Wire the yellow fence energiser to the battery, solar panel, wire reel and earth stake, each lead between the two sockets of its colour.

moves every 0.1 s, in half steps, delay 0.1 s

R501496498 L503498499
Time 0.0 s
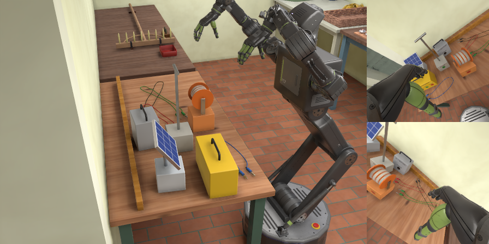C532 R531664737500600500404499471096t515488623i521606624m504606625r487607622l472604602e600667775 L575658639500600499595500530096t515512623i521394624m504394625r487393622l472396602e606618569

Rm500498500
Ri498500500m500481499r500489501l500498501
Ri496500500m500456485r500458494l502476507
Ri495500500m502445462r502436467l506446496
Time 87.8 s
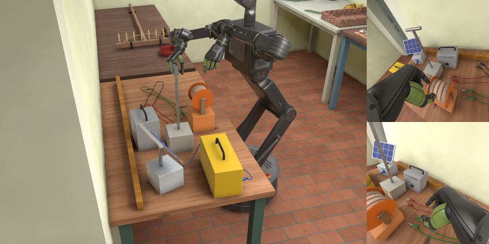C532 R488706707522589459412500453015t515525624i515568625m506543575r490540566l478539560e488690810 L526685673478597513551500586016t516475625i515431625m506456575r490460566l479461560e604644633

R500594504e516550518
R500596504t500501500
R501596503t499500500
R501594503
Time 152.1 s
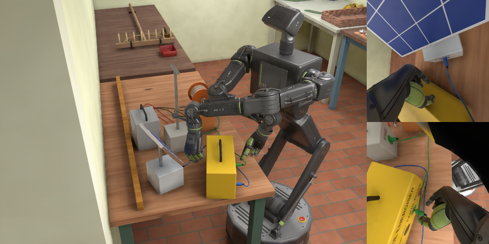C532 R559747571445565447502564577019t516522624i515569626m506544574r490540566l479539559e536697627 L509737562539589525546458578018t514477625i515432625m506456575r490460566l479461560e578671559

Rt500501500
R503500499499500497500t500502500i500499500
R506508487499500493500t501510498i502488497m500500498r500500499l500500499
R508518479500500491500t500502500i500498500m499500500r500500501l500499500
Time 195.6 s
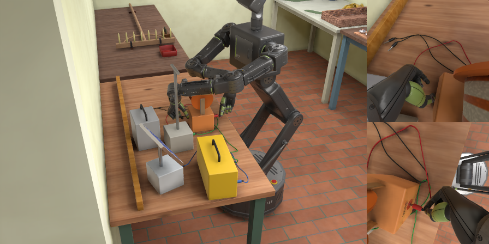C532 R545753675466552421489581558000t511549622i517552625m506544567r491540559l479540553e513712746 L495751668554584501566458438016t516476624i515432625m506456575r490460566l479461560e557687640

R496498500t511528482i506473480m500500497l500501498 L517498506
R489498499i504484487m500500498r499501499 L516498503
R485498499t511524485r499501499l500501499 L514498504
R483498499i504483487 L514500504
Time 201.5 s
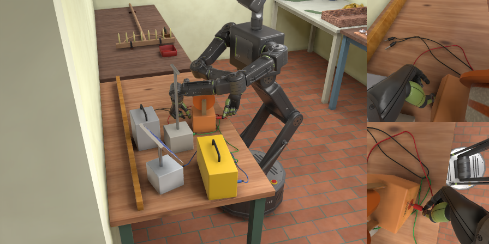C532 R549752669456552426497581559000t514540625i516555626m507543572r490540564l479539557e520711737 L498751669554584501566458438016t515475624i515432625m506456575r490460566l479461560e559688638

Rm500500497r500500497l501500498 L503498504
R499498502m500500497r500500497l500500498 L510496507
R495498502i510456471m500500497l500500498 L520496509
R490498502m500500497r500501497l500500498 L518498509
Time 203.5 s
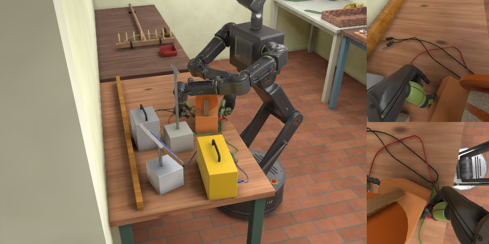C532 R542752669457552426497581559000t507551621i520534618m506546566r490541559l479540554e516710740 L503751670554584501566458438017t519477625i515432625m506456575r490460566l479461560e563686633

R496498503i497517507r500500502l500500502 L499500502t505515500
R501496503t507492503i498516506m500500502r500500502l500500502 L486500502t504515501
R504496502t507482503i497523505m500500502l501499502 L481498502
Rt505475503i497529504m500500502r500500502l500500502 L488498503t500507500
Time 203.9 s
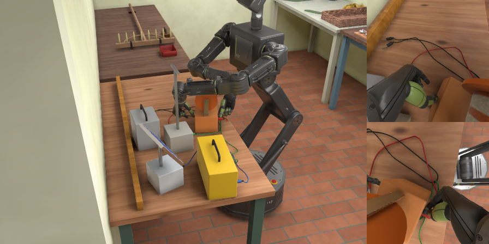C532 R542752669456552426497581559000t508549621i519540621m506544569r490541563l479539557e516710740 L501751670554584500566458438024t521483625i515432625m506456575r490460566l479461560e561686635

Ri498528504m500499504r500500502 L493498501t499501500
Rt506480503l500500501 L495498502t496493499
R503492508t502493500i499508500m500500502 Lt494488499
R507484519500502500500i499505500 Lt495488499
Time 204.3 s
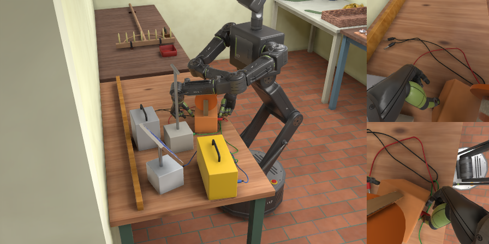C532 R542752668456552427497581559015t513526624i516568625m506543574r490541566l478539559e517710740 L498751670554584500566458438029t520488626i515432625m506456575r490460566l479461560e559687637

R509478524500506504500t501500500i499501500 Lt497492499
R511478523498510508500t501501500i499498500
R510484516499508506500
Lt500499500
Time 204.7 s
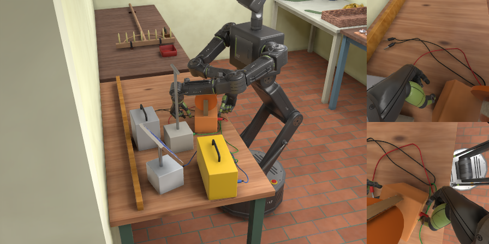C532 R544748672452550428497581558018t515524624i515571625m506544574r490541566l479539560e517709739 L498751670554584500566458438017t515476624i515432625m506456575r490460566l479461560e559687637

Ri500499500
R501498503
hold
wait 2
L503498504
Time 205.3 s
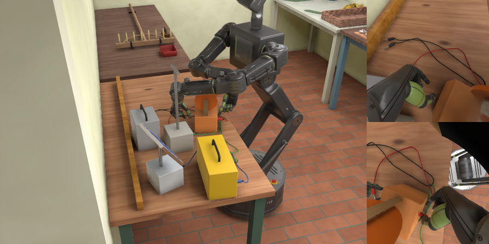C532 R544747673450550429497581559017t515525624i515569625m506544574r490541566l479539560e517709739 L498751670554584500566458438016t515476624i515432625m506456575r490460566l479461560e559687637

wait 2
L499496502
L488488503
R500498500 L474478503502496501500
R500496487 L465462503501488503500
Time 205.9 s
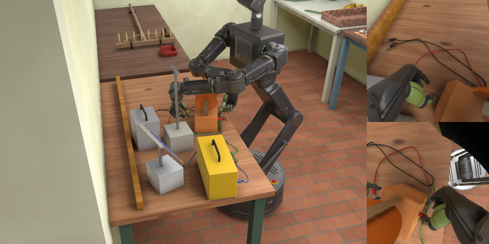C532 R544747673450550429497581559017t515525624i515569625m506544574r490541566l479539560e517709739 L496750670554584501566458438016t515476624i515432625m506456575r490460566l479461560e558686638

R499492475499498502500 L463446504500482504500
R493490477499494502500 L470440508499476506500
R487492485499490502500 L482446509499470506500
R480496500500488500500 L489448510499468506500e512468479
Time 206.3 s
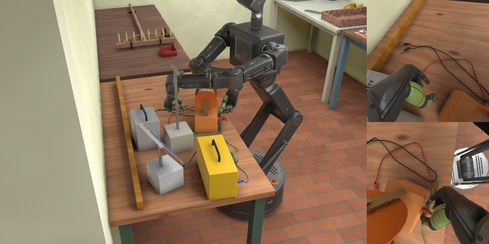C532 R543746668452549428495581558017t515525624i515569625m506544574r490541566l479539560e518708737 L489739671550586509576461449016t515476624i515432625m506456575r490460566l479461560e556682640

R475498510500486500500 L490450511499470506500e514466480
R471498515499486502500 L493458510498474504500
R467500518499486502500 L497470507499480502500
R468498516500486500500 L497480505499488502500
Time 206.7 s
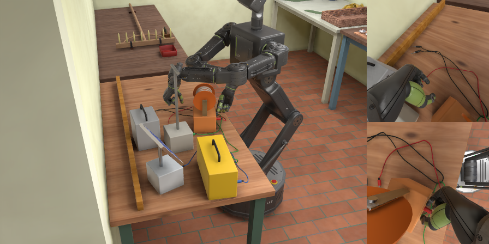C532 R539746669460549423489581557017t515525624i514569625m507544574r490541566l479539560e513706741 L487730673544588519587463467016t515476624i515432625m506456575r490460566l479461560e559676636

R471498515502488501500 L500492504499496502500
R482498509i501500500 L501498503
R493498506499498502500
hold
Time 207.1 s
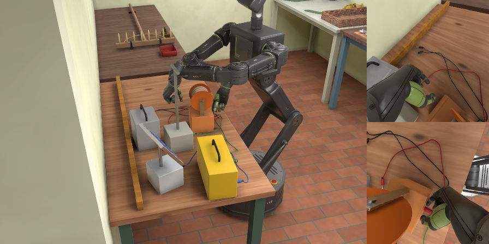C532 R535746671465550420485581557017t515525624i515569625m507544574r490541566l479539560e508704747 L486728673543588520588464470016t515476624i515432625m506456575r490460566l479461560e560674635

R499498502
hold
R505494509 L505490498500496500500
R516484523502498501500i500499500 L510474489499486502500
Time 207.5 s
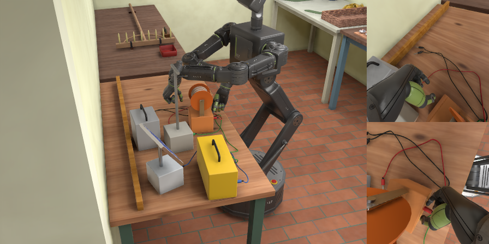C532 R534746671465549420484581557017t515525624i515569625m507544574r490541566l479539560e508704747 L487728673543588520588464470016t515476624i515432625m506456575r490460566l479461560e560674635

R519480540504492502500t500502500i500498500e486486511 L514456480497476505500
R510482558508480502500t501507499i501493499m500500499r500500499l500500499e472474531 L519444474497470507500
R495488566514472504500t500501500i500498500m500499500r500499500l501500500 L525438470497466507500
R484494566515468505500i499501500m500500501 L532434466496464505500e552454465
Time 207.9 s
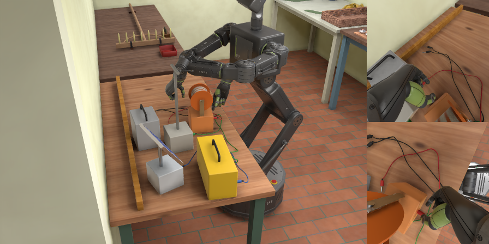C532 R537743681473553419477578558011t515528624i516565625m507544573r490541566l478539559e505701751 L490719668535590526594467488016t515476624i515432625m506456575r490460566l479461560e567669629

R477500562515466505500r500500501 L542434462496466505500e558452466
R474500559514466507500 L553434459496472505500
R473500552514468509500 L564436458496476503500
R469502543514468509500 L573442457497480501500
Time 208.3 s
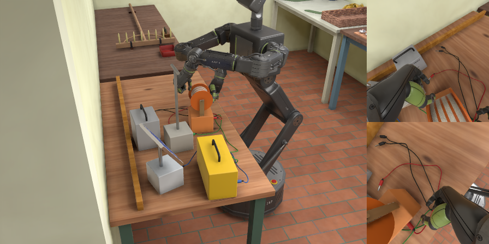C532 R532743694490560421459570558014t515526624i515568625m507544575r490540566l479539560e497695764 L499705660524592530595471512016t515476624i515432625m506456575r490460566l479461560e581660620

R461502535514466509500 L577448455497480501500
R456500528513466510500 L578454453496476503500
R451500519513468510500 L578460453495472502500
R447500510512468512500 L574466451495468502500e582490486
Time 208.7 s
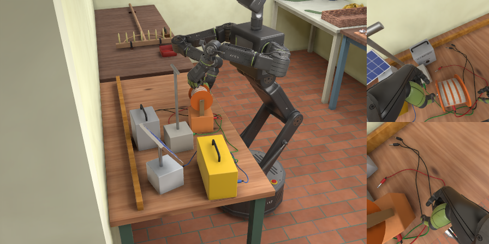C532 R524744701505568427439561552014t515526624i515568625m507544575r490540566l479539560e493687778 L515694649517593532592474529016t515476624i515432625m506456575r490460566l479461560e599656614

R440500505511466514500 L572472450493466501500
R436500499509466513500 L570476451493466501500
R437502497509466513500 L569476453493466501500
R436502496508468515500 L569476453493464501500
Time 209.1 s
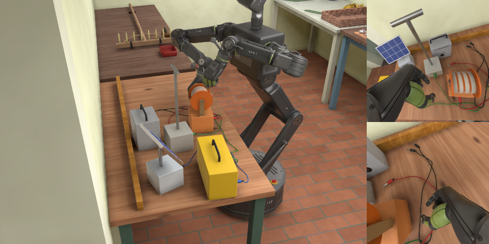C532 R509745701517575436421549536014t515526624i515568625m507544575r490540566l479539560e491679788 L533688636505595530580478556016t515476624i515432625m506456575r490460566l479461560e621657611

R436500496507468514500 L569476453493464501500
R438500495506466516500 L567476452493466501500
R440500491506466516500e499482511 L559478459494470499500
R442502486504466515500e500482504 L546482469495476497500
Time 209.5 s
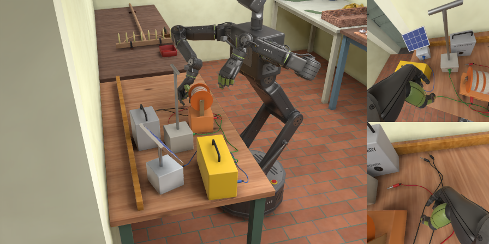C532 R497745700522580444410539520015t515526624i515568625m507544575r490540566l479539560e491677792 L545684627497596527565481574016t515476624i515432625m506456575r490460566l479461560e631660611

R445502481501466516500e500488496 L529488481495484497500
R451502477501468516500 L514494493
R455500470500468518500
R457500464500466518500
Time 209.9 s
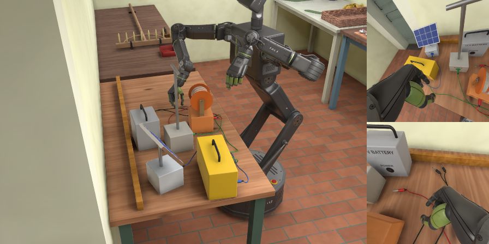C532 R484746694526584452404526494015t515526624i515568625m507544575r490540566l479539560e491674790 L550682623496597524557483580016t515476624i515432625m506456575r490460566l479461560e636662612

R462500458499466517500
R467500453497468516500
R469502450497468516500
R469502448496468518500
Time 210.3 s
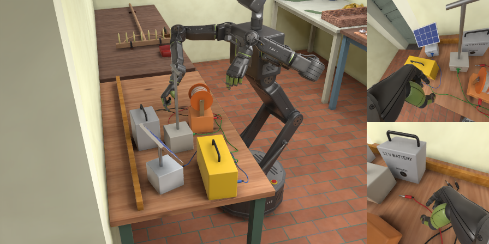C532 R477747685527587458405515472015t515526624i515568625m507544575r490540566l479539560e491674785 L550682623496597524557483580016t515476624i515432625m506456575r490460566l479461560e636661612

R471502444494468517500
R474506443493468514500
R481514451494472513500e507508443
R494524466496484509500
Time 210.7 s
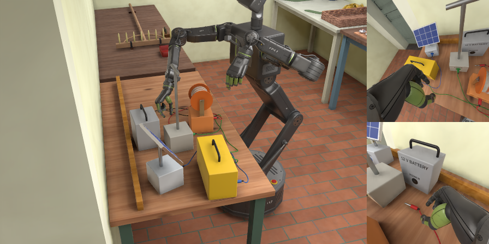C532 R471748672526588461414503449015t515526624i515568625m507544575r490540566l479539560e492675774 L550682623496597524557483580016t515476624i515432625m506456575r490460566l479461560e636661612

R502524481498494504500
R503512493
R502500501 L500496504
hold
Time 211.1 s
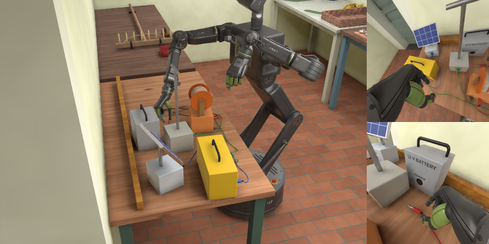C532 R471752668526588461417500445015t515526624i515568625m507544575r490540566l479539560e493677768 L550682623496597524557483580016t515476624i515432625m506456575r490460566l479461560e636661612

hold
R508512493499508502500t500502500i500498500
R513526482499516502500t500508498i501492498m500500498r500500498l500500498
R516530476498518499500t500504499i500496499m500500499r500500499l499500500
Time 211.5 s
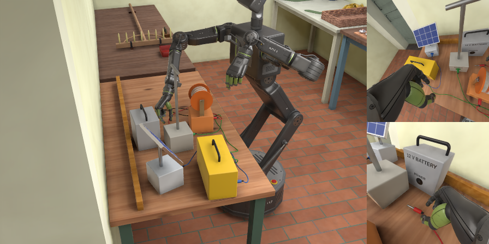C532 R472755667524588460415500448013t515527624i515567625m507544575r490540566l479539560e494679768 L550682623496597524557483580016t515476624i515432625m506456575r490460566l479461560e635661612

R511530481500514500500t501511497i502490497m500500498r500500498l500500498
R509528486t500500501i500500501m500500501r500500501l500500501
R506522492t501506499i501494499m500500498r500500498l500501499
R504512497t499493502i498507502m500500501r500500501l500500501
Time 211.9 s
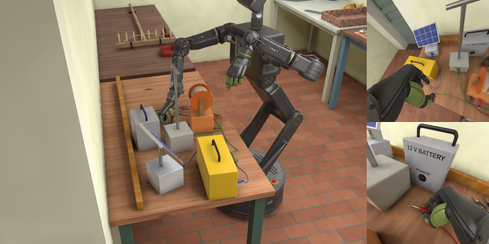C532 R474761662521589458411500455003t516534623i516560624m507544573r490540565l479539559e496687763 L550682623496597524557483580016t515476624i515432625m506456575r490460566l479461560e635661612

Rt500494501i499506501
Rt499492502i499507502
Rt499493502i499506502
Rt499494501i499506501
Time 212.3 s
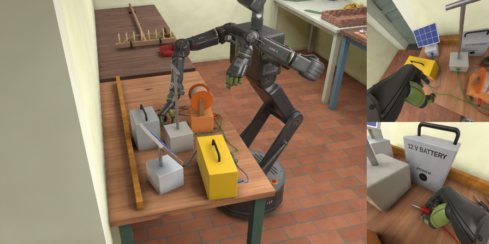C532 R474762662521588458411500455008t516530624i516563625m507544574r490540566l479539559e496688762 L550682623496597524557483580016t515476624i515432625m506456575r490460566l479461560e635661612

Rt498495501i499506501
Rt498495501
Rt499504500i500497500
Rt499505500i500495500
Rt499506500
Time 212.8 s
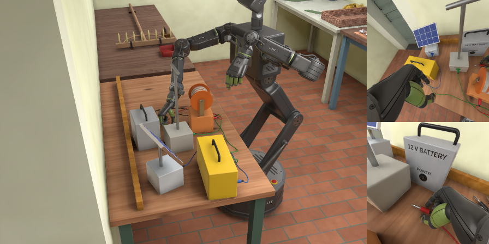C532 R474762662521588458411500455012t516528625i515566626m507544574r490540566l479539559e496688762 L550682623496597524557483580016t515476624i515432625m506456575r490460566l479461560e635661612

Rt499506500i500494500
Rt499507500i501494500
Rt499507499i501494500
Rt499508499
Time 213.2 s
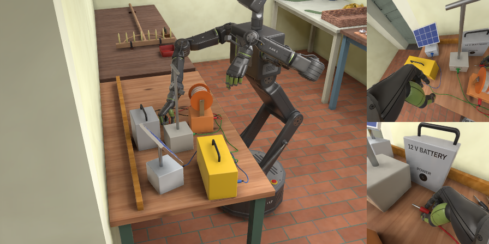C532 R474762662521588458411500455005t516532625i516559626m507544574r490540566l479539559e496688762 L550682623496597524557483580016t515476624i515432625m506456575r490460566l479461560e635661612

Rt499509497i501494498
Rt499517494i502486494m500500498r500500498l500501498
Rt501525490i504478490m500500497r500500497l501500497
R500498504t501525490i504477490m500500497l501501497
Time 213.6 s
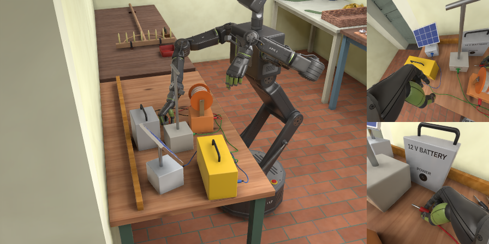C532 R474762662521588458411500455002t517534625i516557626m507544574r490540565l478539559e496688762 L550682623496597524557483580016t515476624i515432625m506456575r490460566l479461560e635661612

R500486504m500500497r500500497l501501498
R500470504m500500497r500500497l501500498
R501454503t501517494i502483493m500500497l500500498
R503454504t502510497i501488496m500500497r500500497l500500498
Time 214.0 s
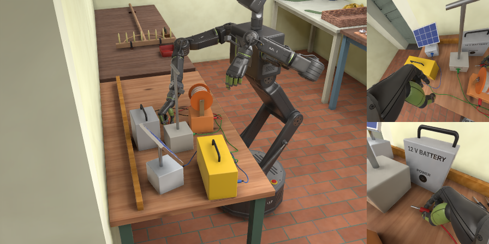C532 R474759662521588458411500455000t515536624i517557626m507544569r490540561l479540556e496686763 L550682623496597524557483580016t515476624i515432625m506456575r490460566l479461560e635661612

R503462504m500500497l500500498
R501476503m500500497r500501497l500501498
Rt502511497m500500497l500501498
hold
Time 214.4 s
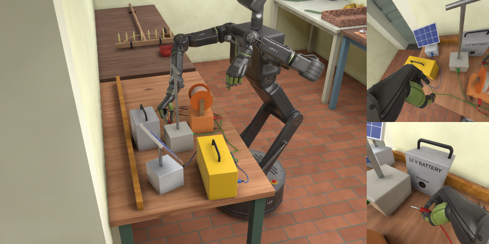C532 R474752662521588458411500455001t515535625i517558626m507544566r491540558l479540553e495681764 L550682623496597524557483580016t515476624i515432625m506456575r490460566l479461560e635661612

Rm500501498r499501499l500501499
hold
R506496512500502500500
R516492527500504500500t503512496i501489496r500501499
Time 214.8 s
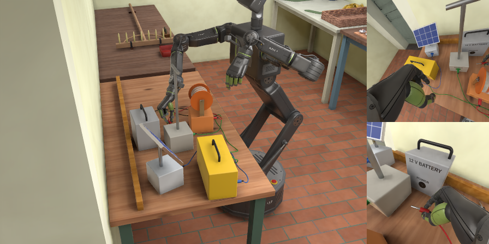C532 R474752662521588458411500455002t515534625i517557626m507545563r490541557l478542551e495681764 L550682623496597524557483580016t515476624i515432625m506456575r490460566l479461560e635661612

R527490550503506499500
R540488570505510498500
R547484582507512499500t502513496i501488495r500501500
R553484589508512497500t502515495i502485494e492480563
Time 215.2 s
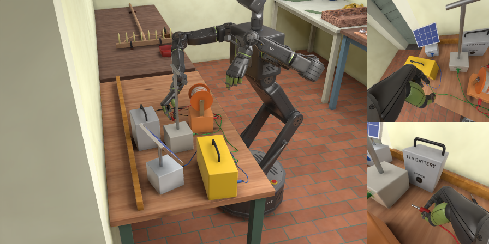C532 R479750672519589459408502460002t517534625i516557626m507545563r490542556l478542551e492679773 L550682623496597524557483580016t515476624i515432625m506456575r490460566l479461560e635661612

R558484587509514495500t502518494i503483493e495476557
R565484582508518493500t502520493i503481492e498484546
R576484569505522489500t503522492i504479491e499492535
R584482556503526484500t503524491i505477490
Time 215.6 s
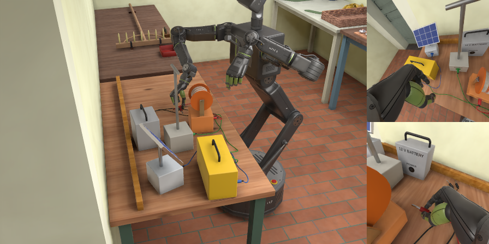C532 R491747690517591462405506471001t517535625i516557625m507545563r490543556l478542551e491676786 L550682623496597524557483580016t515476624i515432625m506456575r490460566l479461560e635661612

R589484540501528483500
R589486527498530481500
R590486516496530480500
R591486508496530480500
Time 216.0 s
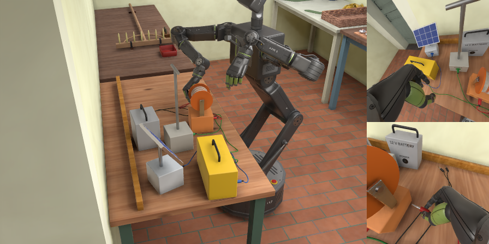C532 R510743699520588457402518491001t517535625i516557626m507545563r490543556l478542551e491677787 L550682623496597524557483580016t515476624i515432625m506456575r490460566l479461560e635661612

R594484498497528483500e506516427
R592484488498526486500t502519493i504480492
R578486484496522489500t502522491i504478490
R558488485497514492500t502519493i503480491
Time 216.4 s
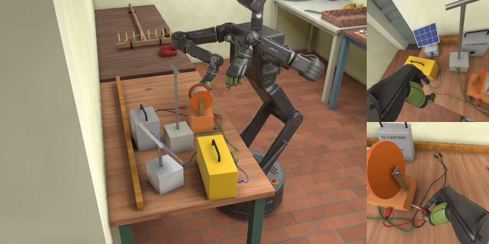C532 R530740698521584451405530512001t517535625i516557626m507545563r490543556l478542551e493681772 L550682623496597524557483580016t515476624i515432625m506456575r490460566l479461560e635661612

R535492492500508496500t503512496i498485494m500500499r500501499l500500499
Rt504510497i499488495
Ri502489496
hold
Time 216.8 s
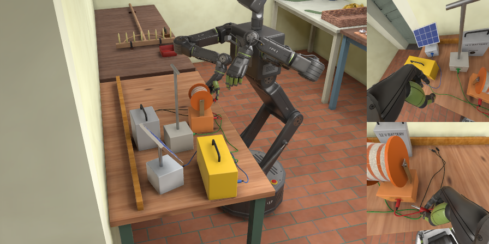C532 R538739696520583448408534519001t517535625i516557626m507545562r490544556l478542551e495684763 L550682623496597524557483580016t515476624i515432625m506456575r490460566l479461560e635661612

hold
R502498501 B500501499
B500506497
B500512494
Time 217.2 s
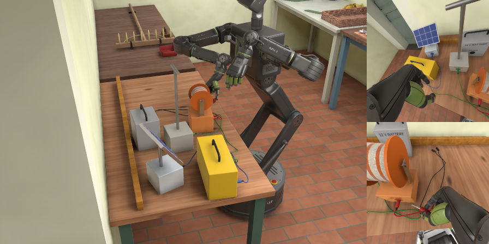C532 R538739696520583448408534518002t517534625i516557625m507545562r490544555l478542550e495684763 L550682623496597524558483580016t515476624i515432625m506456575r490460566l479461560e635661612

B499518491
B499524488
B499531485
B499536483
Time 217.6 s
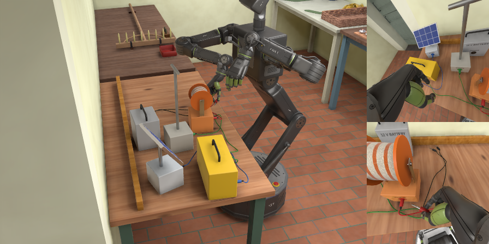C532 R540739691519583448408534521002t517534625i516557625m507545562r490544555l478542550e499684759 L550682618497597524560483578016t515476624i515432625m506456575r490460566l479461560e635661604

B499540480
B499545477
B499549475
B499552474
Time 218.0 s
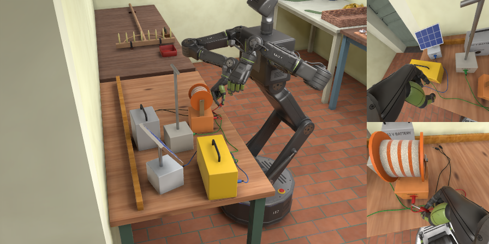C532 R545739679516583447410534526002t517534625i516557625m507545562r490544555l478542550e509684750 L551682606498597524564483575016t515476624i515432625m506456575r490460566l479461560e635661587

B499555473
B499558471
B499560470
B499561470
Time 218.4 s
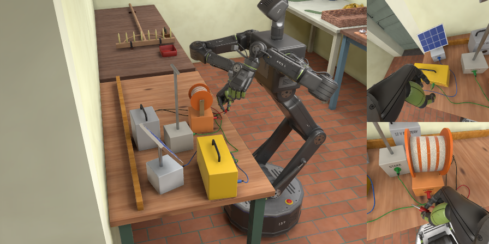C532 R551739663511583446412534534002t517534625i516557625m507545562r490544555l478542550e520684736 L551682589500597524570483569016t515476624i515432625m506456575r490460566l479461560e632661564

B499561470
B499560470
B499559470
B499558471
